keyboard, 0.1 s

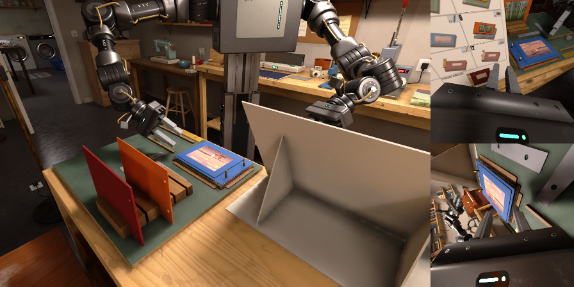R -128 339 653, 80 54 -25, -52 84 15, 44. L 226 278 542, -80 48 -35, -32 15 94, 15. Base. Camera 413, 0 48 88, 100 0 0

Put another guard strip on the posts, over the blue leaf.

R> a5 r1 s1 e2 j3
